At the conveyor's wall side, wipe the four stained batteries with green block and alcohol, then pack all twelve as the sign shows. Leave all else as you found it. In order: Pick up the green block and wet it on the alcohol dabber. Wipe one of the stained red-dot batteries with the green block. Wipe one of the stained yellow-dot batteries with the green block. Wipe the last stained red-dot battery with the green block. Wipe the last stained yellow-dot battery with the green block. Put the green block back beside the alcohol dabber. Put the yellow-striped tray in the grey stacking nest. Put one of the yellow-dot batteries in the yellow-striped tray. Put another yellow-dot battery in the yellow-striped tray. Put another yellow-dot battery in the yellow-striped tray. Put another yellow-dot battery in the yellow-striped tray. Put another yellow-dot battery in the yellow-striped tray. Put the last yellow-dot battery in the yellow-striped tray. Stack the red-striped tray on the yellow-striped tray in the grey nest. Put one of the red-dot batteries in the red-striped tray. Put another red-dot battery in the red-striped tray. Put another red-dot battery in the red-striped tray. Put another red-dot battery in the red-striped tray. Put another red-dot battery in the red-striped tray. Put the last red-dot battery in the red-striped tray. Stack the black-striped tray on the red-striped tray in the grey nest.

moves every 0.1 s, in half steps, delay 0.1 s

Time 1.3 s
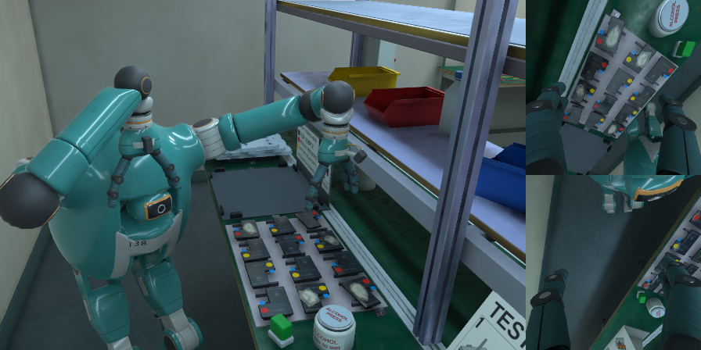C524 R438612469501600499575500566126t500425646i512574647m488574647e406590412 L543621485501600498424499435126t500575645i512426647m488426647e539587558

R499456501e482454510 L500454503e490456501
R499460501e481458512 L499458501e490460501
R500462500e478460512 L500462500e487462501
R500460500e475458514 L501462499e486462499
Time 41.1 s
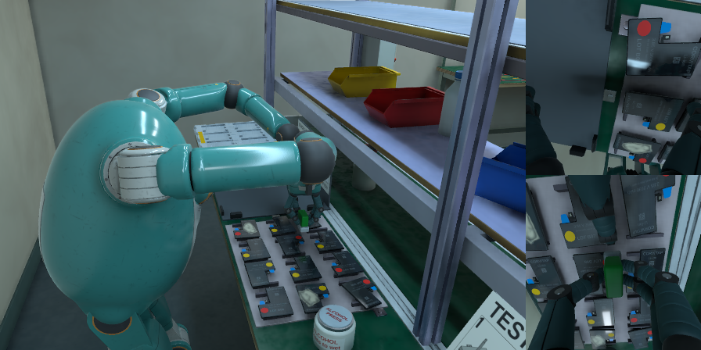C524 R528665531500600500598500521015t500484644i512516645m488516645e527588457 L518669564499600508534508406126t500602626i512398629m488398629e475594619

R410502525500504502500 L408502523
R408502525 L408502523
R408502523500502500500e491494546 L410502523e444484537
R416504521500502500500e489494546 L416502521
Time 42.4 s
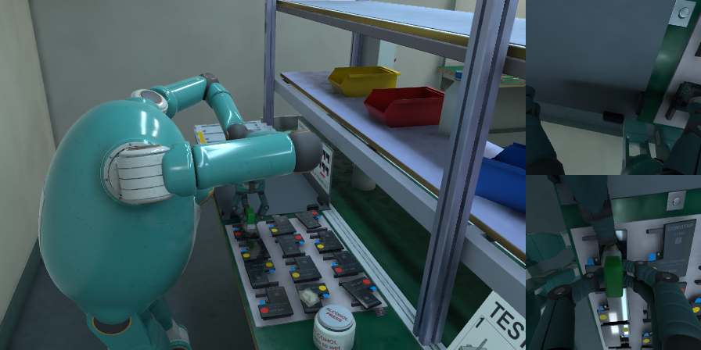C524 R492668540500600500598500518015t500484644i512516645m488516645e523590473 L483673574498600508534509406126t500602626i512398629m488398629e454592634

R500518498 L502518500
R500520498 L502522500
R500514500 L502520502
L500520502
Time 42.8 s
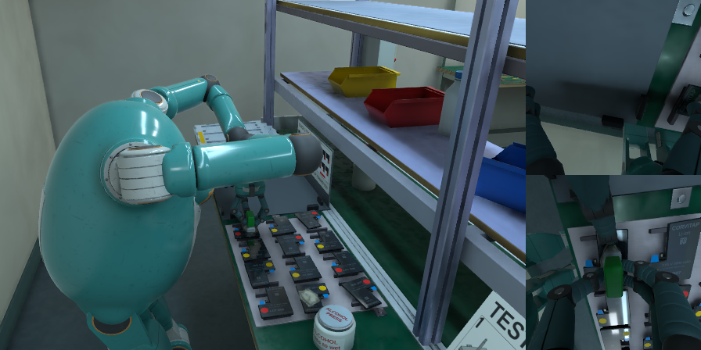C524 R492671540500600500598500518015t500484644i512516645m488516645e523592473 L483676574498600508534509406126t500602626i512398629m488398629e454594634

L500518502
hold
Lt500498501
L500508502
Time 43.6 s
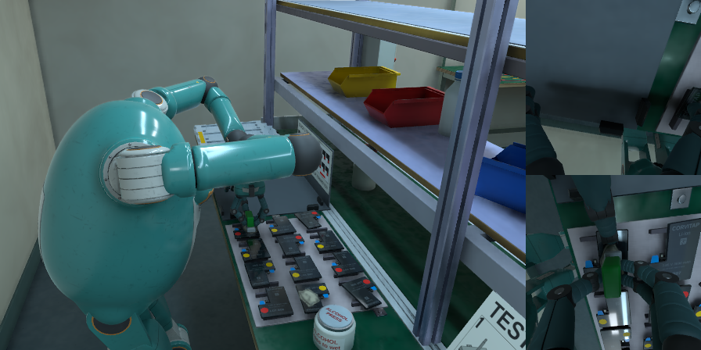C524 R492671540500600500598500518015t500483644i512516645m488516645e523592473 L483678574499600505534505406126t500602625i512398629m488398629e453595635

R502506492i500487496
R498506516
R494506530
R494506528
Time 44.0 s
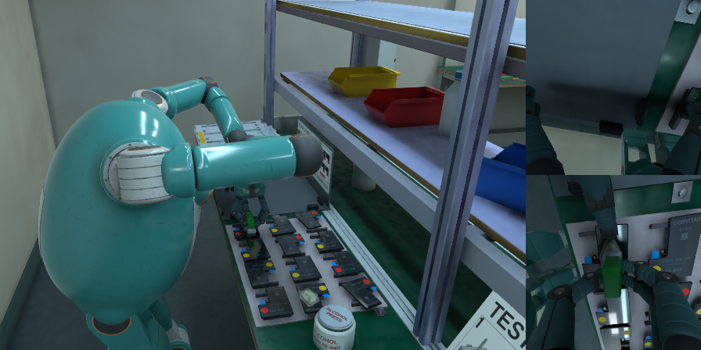C524 R492671539500600500598500518015t500484644i512516645m488516645e523592473 L483678573499600505534505406126t500602625i512398629m488398629e453595635

R498506508
R504506484
R506506470
R506506470
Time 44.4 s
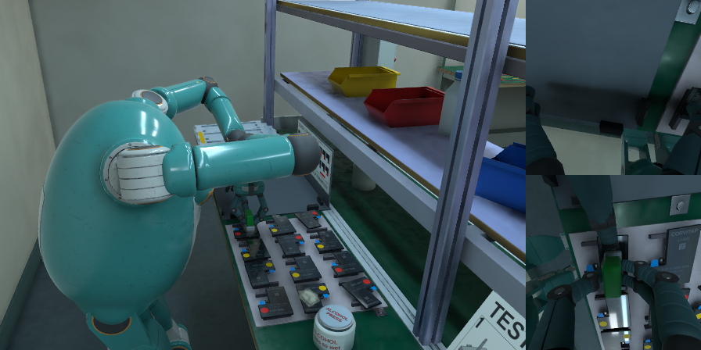C524 R492671541500600500598500518015t500484644i512516645m488516645e523592474 L483678574499600505534505406126t500602625i512398629m488398629e453595635

R502506492
R498506514e494498518
R494506530
R494506528
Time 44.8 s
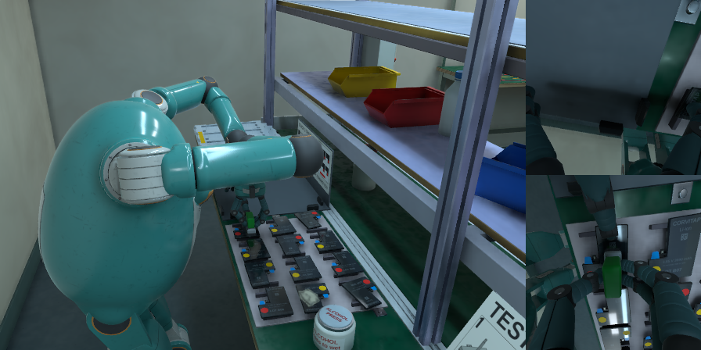C524 R492671539500600500598500518015t500484644i512516645m488516645e523592473 L483678573499600505534505406126t500602625i512398629m488398629e453595635

R498506508
R504506484
R506506470
R506506470
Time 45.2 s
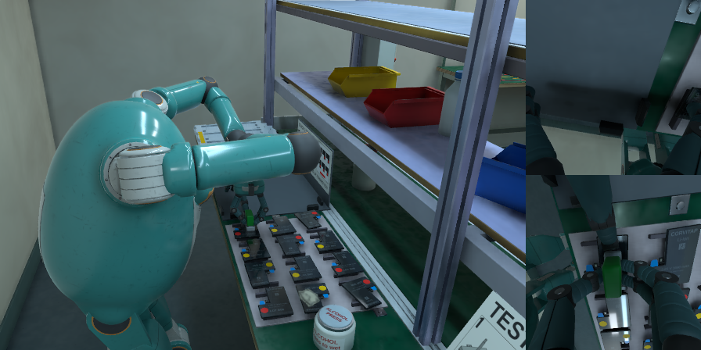C524 R492671541500600500598500518015t500484644i512516645m488516645e523591474 L483678574499600505533505406126t500602625i512398629m488398629e453595635

R500506492
R496506516 Lt500500501
R494506530
R494506528
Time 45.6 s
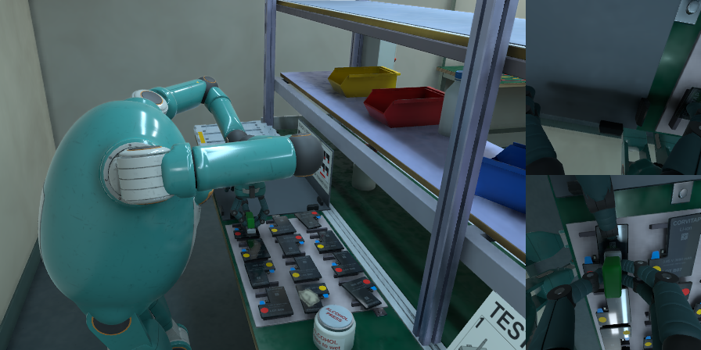C524 R492671539500600500598500518015t500484644i512516645m488516645e523592473 L483678574499600506534505406126t500602625i512398629m488398629e453595635

R498506506
R504506484 Lt500498502
R504506484 L500504500t500497502
L500500500
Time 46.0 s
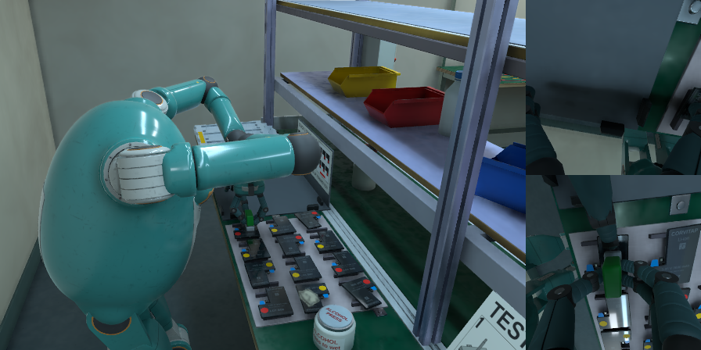C524 R492671541500600500598500518015t500484644i512516645m488516645e523592474 L483678574499600505534505406126t500604625i512398629m488398629e453595635

L500492500t500497502
L500484500t500497502
R500500496 L500478498
R500492496 L500474496t500501500
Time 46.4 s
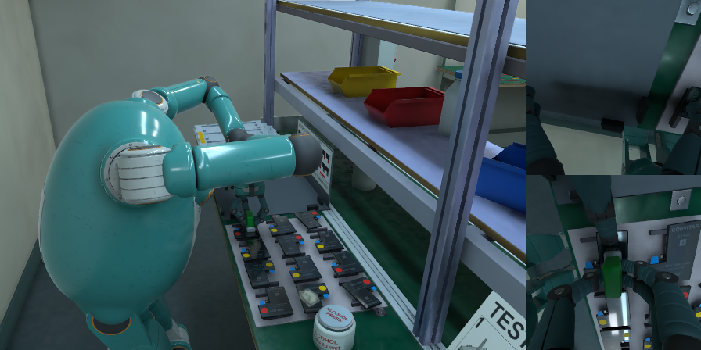C524 R492671540500600500598500518015t500484644i512516645m488516645e523592474 L483676574498600507534507406126t500601626i512398629m488398629e454595634

R504474492 L504470494t500502499
R508460482 L510470484
R519470454 L521482456e550498471
R533490430500502500500 L533496430e577512451
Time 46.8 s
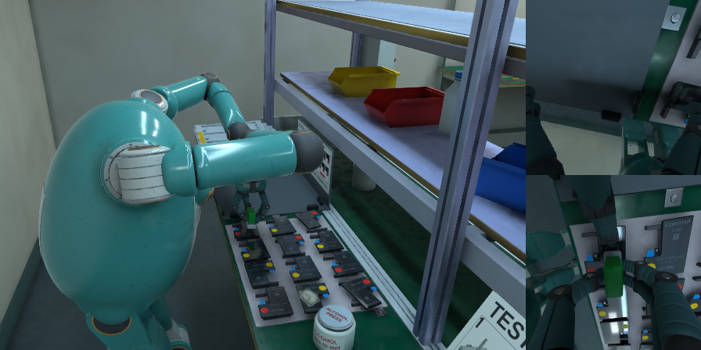C524 R493666538500600500598500518015t500484644i512516645m488516645e524589471 L484670572498600508534508406126t500602626i512398629m488398629e455592633

R541500414 L543500413e589520437
R541502407 L545500407e589522429
R541502407 L543502407e581522425
R541500407 L545502409e573518421
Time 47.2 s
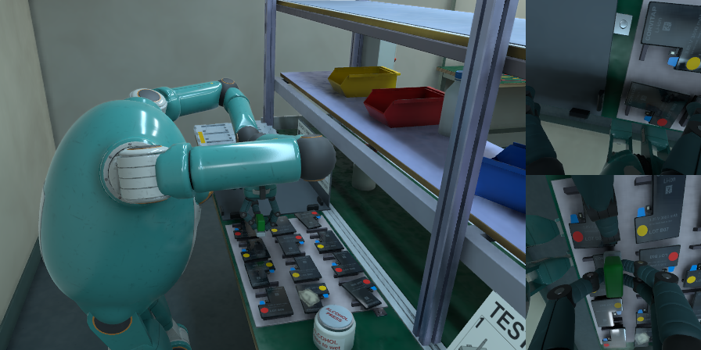C524 R501665521500600500598500517015t500484644i512516645m488516645e527586452 L492669555497600509534509406126t500602626i512398629m488398629e473595621

R541500409 L545500409
R541502407 L543500409
R541500409498502502500e479484402 L543500409
R541500409e471482406 L545502409
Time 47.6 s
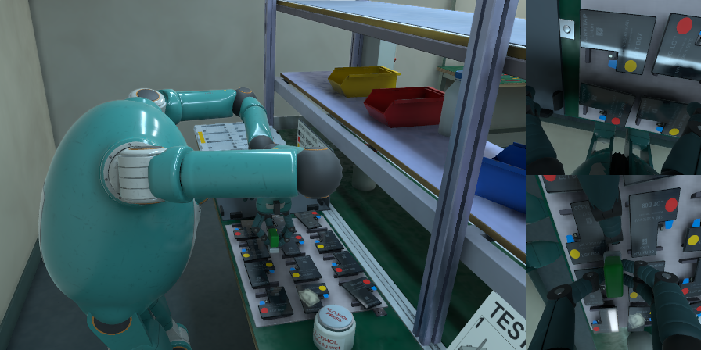C524 R510665501500600500598500517015t500484644i512516645m488516645e526584430 L502669535497600509534509406126t500602626i512398629m488398629e488598603

R541500409e465486408 L545502409
R541500409500500500500e459490410 L545500409
R543502409e457490417 L543502409498500498500
R543502409 L543500409
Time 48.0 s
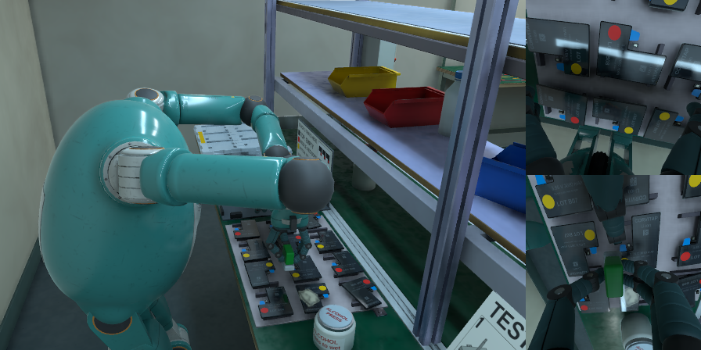C524 R519665482500600500599500517015t500484644i512516645m488516645e518581410 L511669516497600509534509406126t500602626i512398629m488398629e496600583

R539502416 L541502415
R533502426500502498500 L537502426500500498500
R521514450 L523514452
R512522476 L512522478
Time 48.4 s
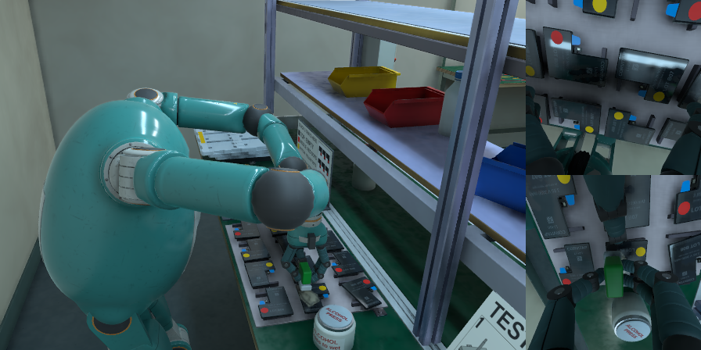C524 R528665464500600500599500516015t500484644i512516645m488516645e508580395 L520669497498600509534509406126t500602626i512398629m488398629e499601564

R506516494498500500500 L504518494
R502506500
hold
hold
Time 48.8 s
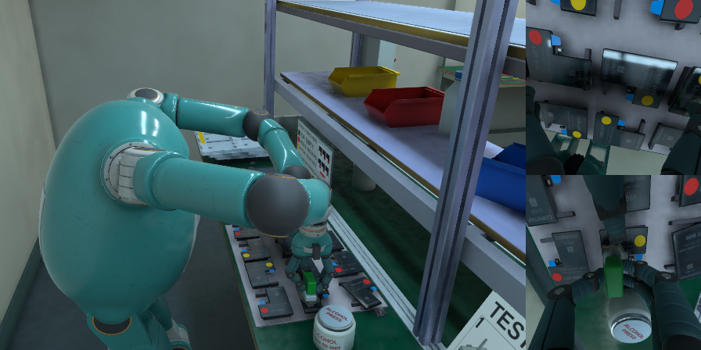C524 R530668460500600500599500516015t500484644i512516645m488516645e507581394 L521672494498600508534509406126t500602626i512398629m488398629e499603560

hold
hold
R502512502 L496510500
R506522502 L492518500
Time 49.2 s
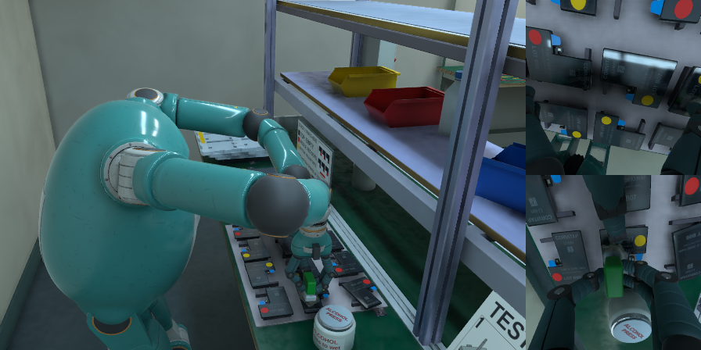C524 R530668460500600500599500516015t500484644i512516645m488516645e507581394 L521673494498600508534508406126t500602626i512398629m488398629e499603560

R506522500 L494522500
R502514500 L498520502
L500518502
L500516502
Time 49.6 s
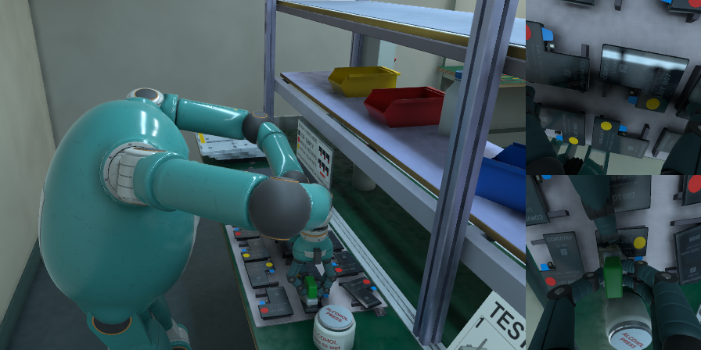C524 R531671461501600500599499516015t500484644i512516645m488516645e508583395 L520677494498600508534508406126t500603625i512398629m488398629e499605560

R500510498500500502500 L500512502
L500510502
Lt500499501
Lt500498501
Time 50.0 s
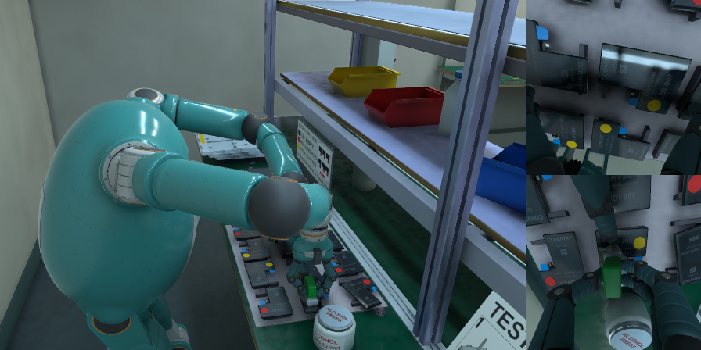C524 R531671461501600500599499516015t500483644i512516645m488516645e508583395 L520678495499600506534506406126t500603625i512398629m488398629e499606562

R500508496
R500508486
R502506478
R500506492
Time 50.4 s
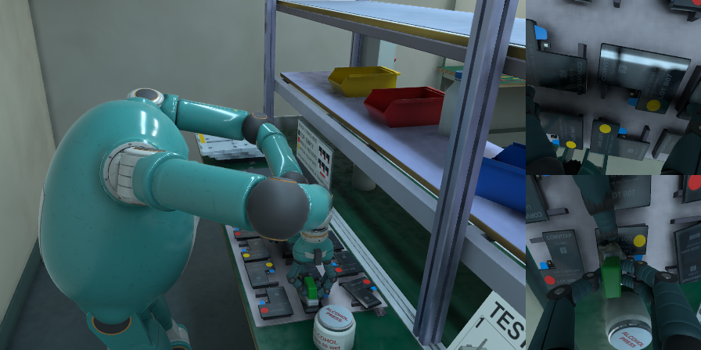C524 R531671459501600500599499516015t500483644i512516645m488516645e508583394 L520678494499600505534505406126t500602625i512398629m488398629e499606562

R496506512
R494506528
R494506528e518500524
R498506508
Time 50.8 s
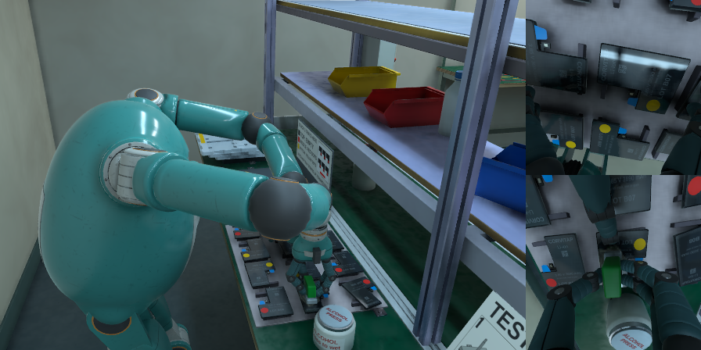C524 R530671462501600500599499516015t500483644i512516645m488516645e509583395 L520678494499600505534505406126t500602625i512398629m488398629e499606562

R502506484
R504506468
R504506468
R500506490
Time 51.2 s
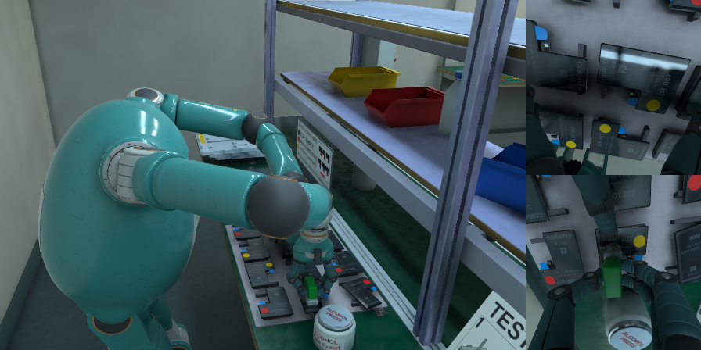C524 R531671459501600500599499516015t500483644i512516645m488516645e508582394 L520678494499600506534505406126t500602625i512398629m488398629e498606562

R496506514 Lt500499501
R494506528i500487495m500487496
R494506528
R498506508
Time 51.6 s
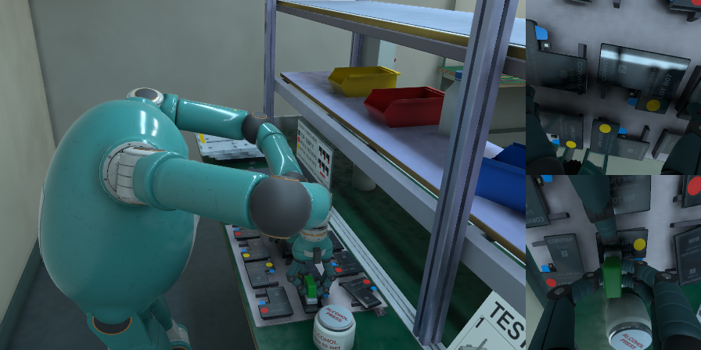C524 R530671462501600500599499516015t500483644i512516645m488516645e509582395 L520678494499600506534506406126t500602625i512398629m488398629e498606562

R502506484
R504506468
R504506468
R500506490
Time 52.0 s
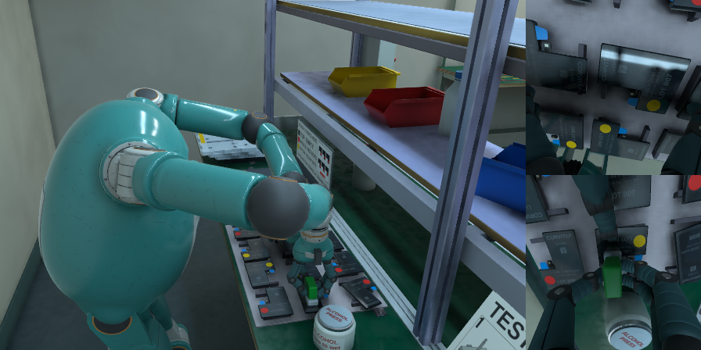C524 R531671459501600500599499516015t500483644i512516645m488516645e508582394 L520678494499600506534505406126t500602625i512398629m488398629e498606562

R496506516
R494506530
R494506528
R498506506
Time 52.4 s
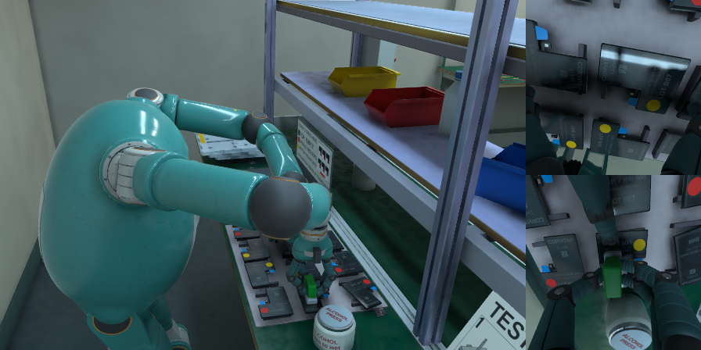C524 R530671462501600500599500516015t500483644i512516645m488516645e509583395 L520678494499600506534506406126t500602625i512398629m488398629e498606562

R502506484
R502506482 L500504502
R500506490 L500500500
L500492500
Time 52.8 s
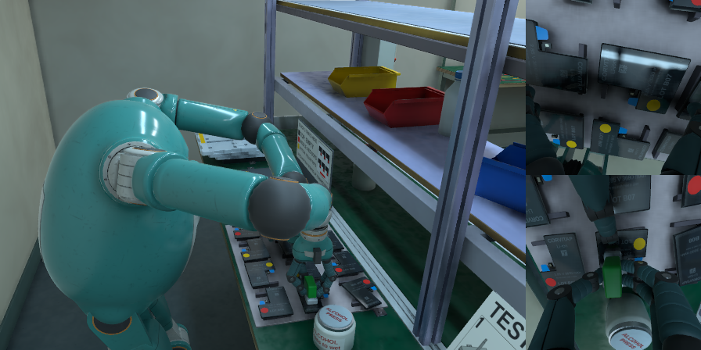C524 R531671461501600500599499516015t500483644i512516645m488516645e509583395 L520678494499600506534506406126t500602625i512398629m488398629e498606562

L500484500
R498500496 L502478498
R498492498 L502472498
R500474500 L498464506t500501500
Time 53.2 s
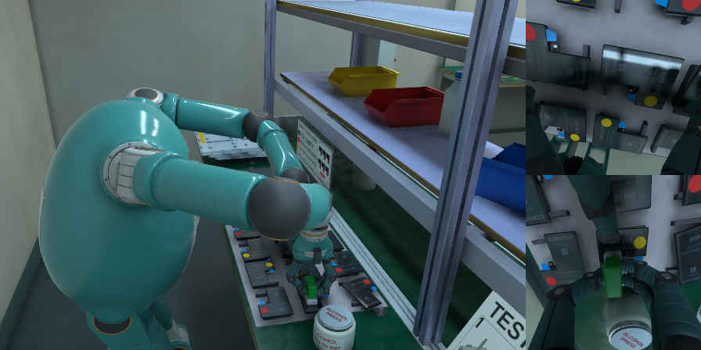C524 R530671460500600500599500516015t500484644i512516645m488516645e508583395 L520674494498600508534508406126t500601626i512398629m488398629e499604561

R500456500e490472494 L496456516t500501499
R496440494 L490452532
R490434486500498502500 L483454548
R480444468500488500500 L473460570498502500500
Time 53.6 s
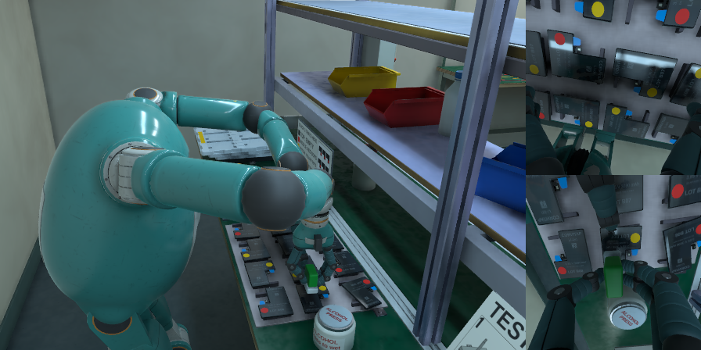C524 R530660459500600500599500516015t500484644i512516645m488516645e506578393 L519664499499600508534508406126t500602626i512398629m488398629e499599565

R471464448500478500500 L467466586
R459482426500468500500 L463468596498502502500
R451496411500464500500 L463468596498504502500
R447502405500464498500 L463468596
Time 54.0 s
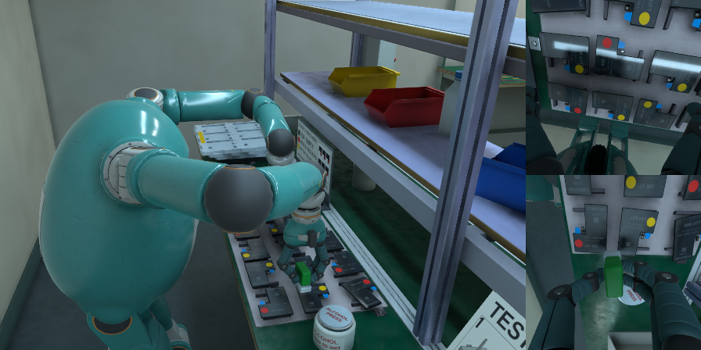C524 R523653447501600500594499534015t500484644i512516645m488516645e494573383 L512656518499600506532506406126t500602626i512398629m488398629e496594584

R449504409500464498500 L465468596498504502500
R459514426500470500500 L465468596
R473528448500478500500 L465468596498502500500
R488544472 L465468596498504500500
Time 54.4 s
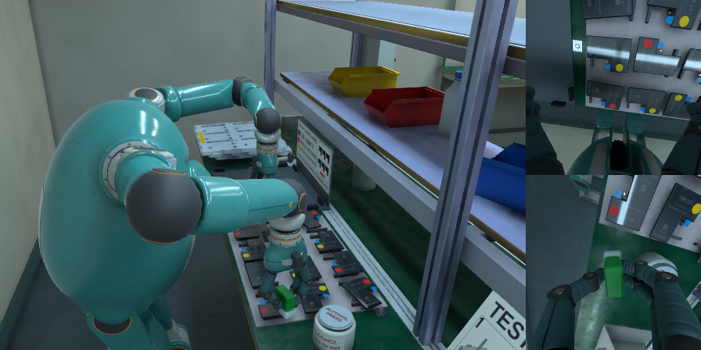C524 R514655429502600501584498555015t500484644i512516645m488516645e471570372 L504649539499600504530504405126t500602626i512398629m488398629e486589606

R494552490 L463468596
R500550498 L465466594500502502500
R500540500498500500500 L465466596500502502500
R500522500 L463468596498504502500
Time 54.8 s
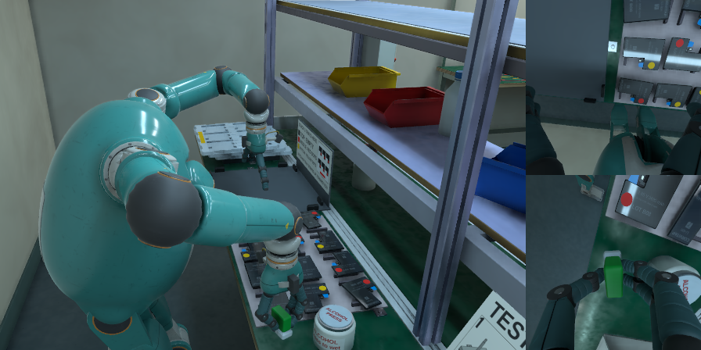C524 R513666426502600501582498557015t500484644i512516645m488516645e471571372 L497642559500600503528503404126t500602626i512398629m488398629e468584624

L463468596
L463466594498502500500
L465466594498504500500
L467470588
